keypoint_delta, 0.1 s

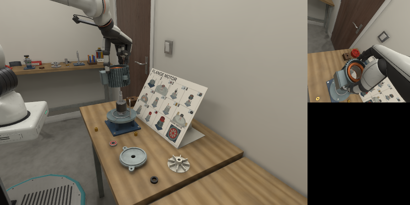R -179 195 858, 1 100 1, 38 -2 92, 112, tips 22 2 177, 33 136 181, 8 135 178, -14 60 80, -31 60 73. Base. Camera 512, 1 41 91, 100 -3 0

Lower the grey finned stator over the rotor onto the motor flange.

R518506473512498510487501487t501546497i499487502m500475497r500500500l501500500 B500500500
